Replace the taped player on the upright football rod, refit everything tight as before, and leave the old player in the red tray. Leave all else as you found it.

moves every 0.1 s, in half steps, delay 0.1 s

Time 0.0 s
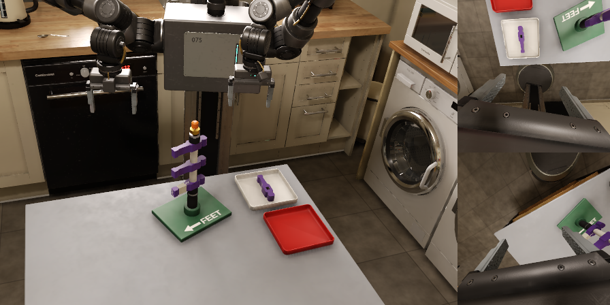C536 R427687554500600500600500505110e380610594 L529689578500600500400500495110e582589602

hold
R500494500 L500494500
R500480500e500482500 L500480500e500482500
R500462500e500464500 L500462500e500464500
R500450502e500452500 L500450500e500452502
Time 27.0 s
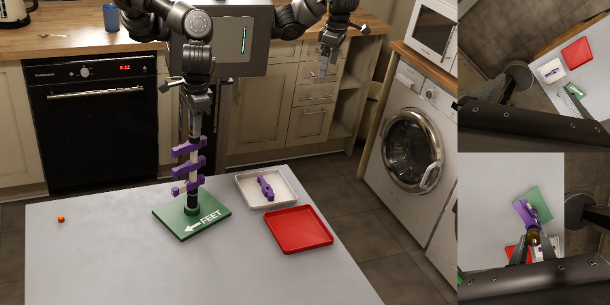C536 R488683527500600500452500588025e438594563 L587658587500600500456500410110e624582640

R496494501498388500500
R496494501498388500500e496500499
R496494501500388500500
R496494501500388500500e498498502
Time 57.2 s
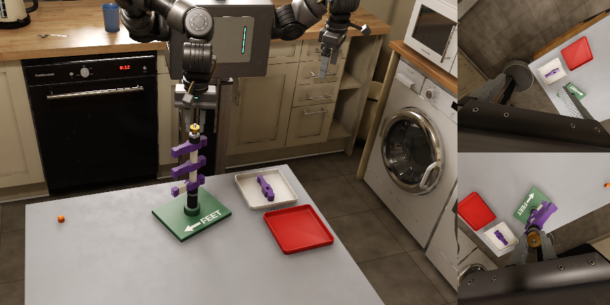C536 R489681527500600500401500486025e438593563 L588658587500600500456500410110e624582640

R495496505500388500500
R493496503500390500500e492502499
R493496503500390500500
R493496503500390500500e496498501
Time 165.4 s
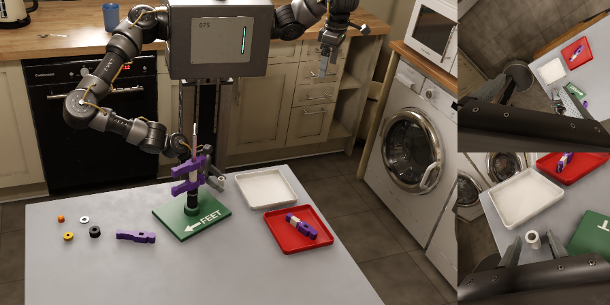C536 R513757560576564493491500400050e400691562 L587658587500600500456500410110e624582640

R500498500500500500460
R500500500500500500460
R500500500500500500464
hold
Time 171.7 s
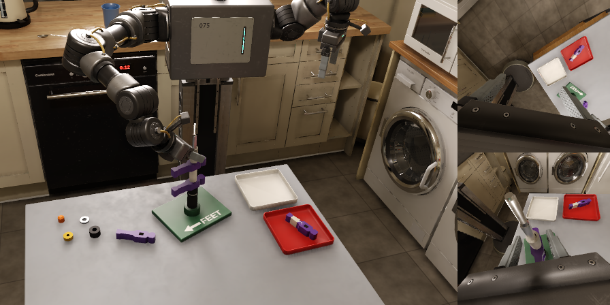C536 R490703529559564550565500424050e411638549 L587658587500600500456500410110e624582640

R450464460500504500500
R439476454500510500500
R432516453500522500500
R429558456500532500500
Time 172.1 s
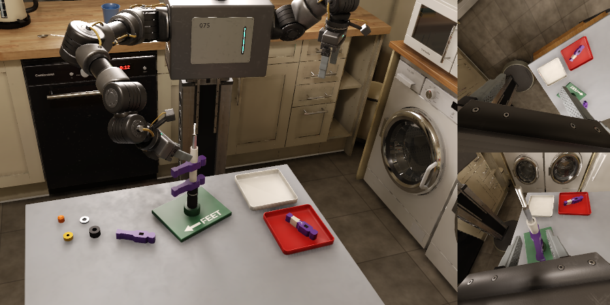C536 R480698521561564547561500421050e411633550 L587658587500600500456500410110e624582640

R428584460500536500500
R430586462500538500500
R432586463500538500500
R436588463500538502500
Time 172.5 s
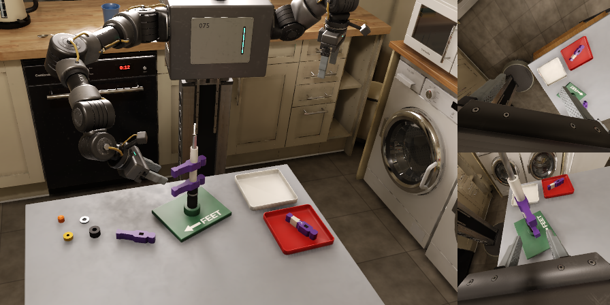C536 R466714512571564530539500408050e398644553 L587658587500600500456500410110e624582640

R436590463500538502500
R436592463500538500500
R436592463498538500500
R438592464498538500500
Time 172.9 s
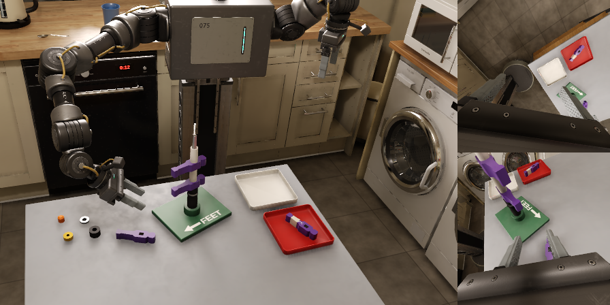C536 R453732505576564511514501401050e388657558 L587658587500600500456500410110e624582640

R457586470500532500500
R478580476500526500500
R503556484
R514532492498506502500
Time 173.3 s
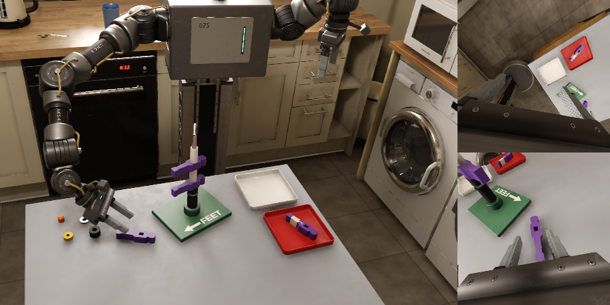C536 R445750499577564495493501400050e386670562 L587658587500600500456500410110e624582640

hold
R506502501
R500498500500500500500
hold
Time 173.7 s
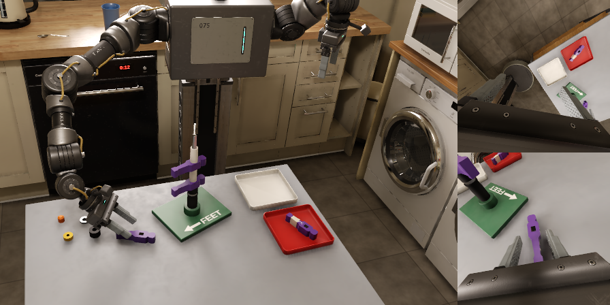C536 R447752499576564494492500400050e387673562 L587658587500600500456500410110e624582640

hold
R514510499
R527520499
R537530499
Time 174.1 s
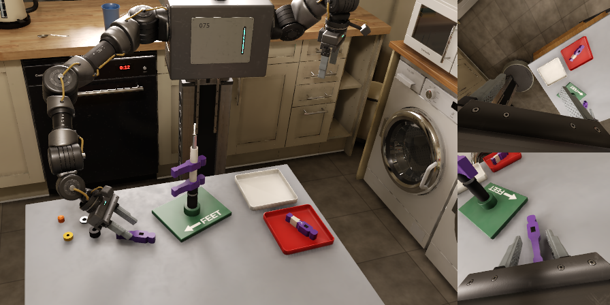C536 R448753498576564494492500400050e388673561 L587658587500600500456500410110e624582640

R535530498
R529524497
R519516497
hold
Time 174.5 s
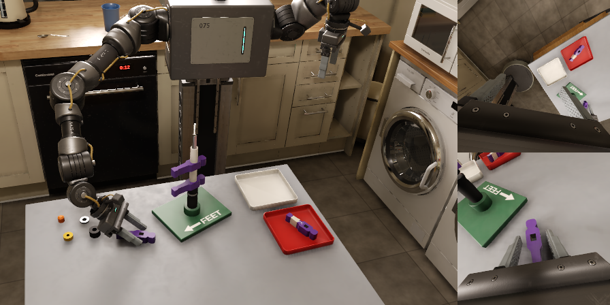C536 R455758498576564494492500400050e393678560 L587658587500600500456500410110e624582640

R502502500
hold
R500500500500500500460
R500500500500500500460
R500500500500500500460
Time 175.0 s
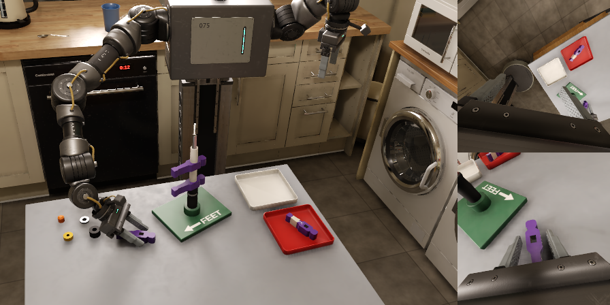C536 R455759498576564494492500400050e394678559 L587658587500600500456500410110e624582640

R500498500500500500464
hold
hold
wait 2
R500478502
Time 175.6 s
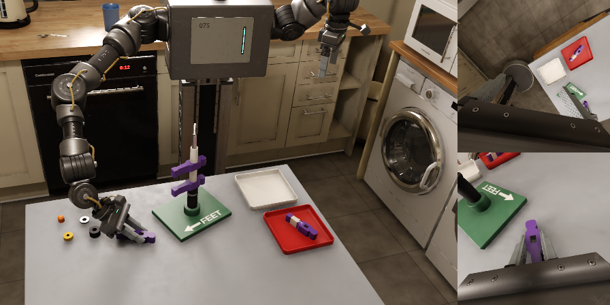C536 R455759498576564494492500400026e394678559 L587658587500600500456500410110e624582640

R500456502
R502434502500498500500
R507422507500494500500
R514408513500486500500
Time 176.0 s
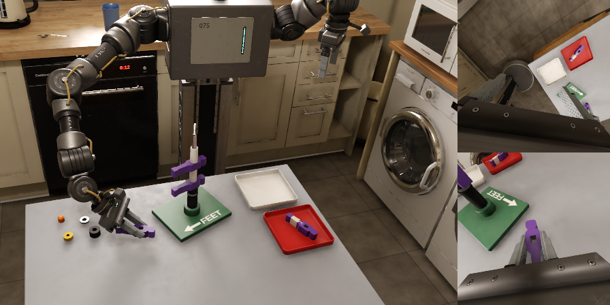C536 R455752498576565494492500400026e390674560 L587658587500600500456500410110e624582640

R519400518500478500500
R521394520502474500500
R523394521502472500500
R524392523502472498500
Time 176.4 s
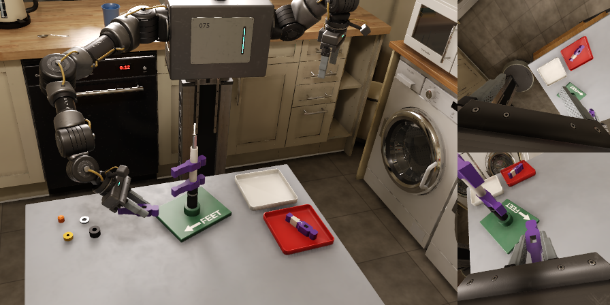C536 R458732501576565503504500400026e388661559 L587658587500600500456500410110e624582640

R522392522500472498500
R520394522500472500500
R522392522500472500500
R524392523502474500500
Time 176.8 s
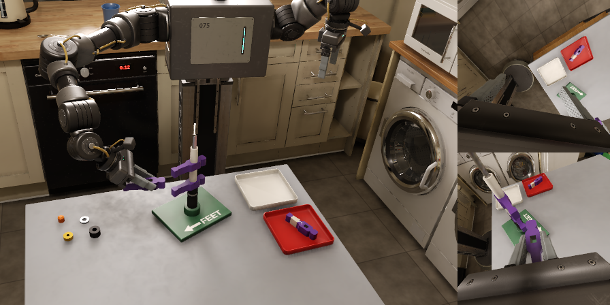C536 R463711505575564518524500403026e392647556 L587658587500600500456500410110e624582640

R526394523500472500500
R528398526500472500500
R531400528500472500500
R540402536500472500500
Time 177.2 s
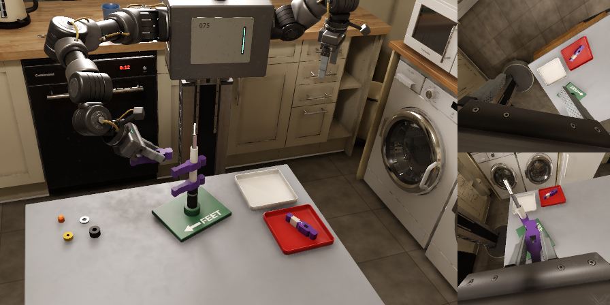C536 R468689510570564531541500409026e400631554 L587658587500600500456500410110e624582640

R549410542502472500500
R561428552502472500500
R569448556500474500500
R567482553500484500500
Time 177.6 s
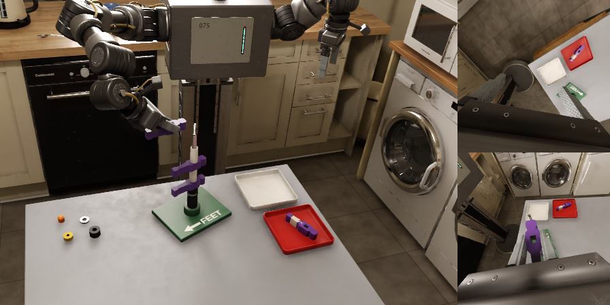C536 R477671518562564545558500419026e411617555 L587658587500600500456500410110e624582640

R559508546500492500500
R539518532
R521516516
R509508508
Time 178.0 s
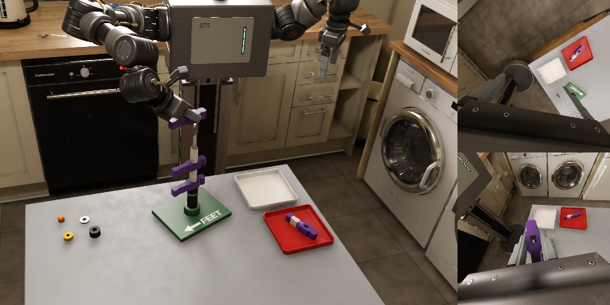C536 R489670528558565550565500424026e413618554 L587658587500600500456500410110e624582640

hold
hold
hold
hold
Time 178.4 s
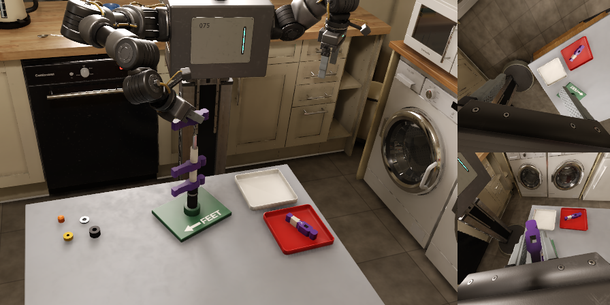C536 R490672529558565549565500424026e412619553 L587658587500600500456500410110e624582640

R500514500
R500530500
R500544500
R500548500e498536487
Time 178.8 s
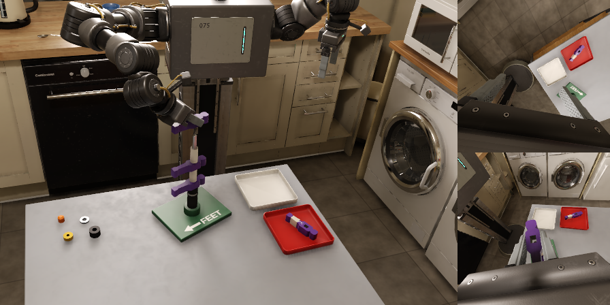C536 R490675529558564549565500424026e412621553 L587658587500600500456500410110e624582640

R500544500
R500538500
R500544500
R500554500
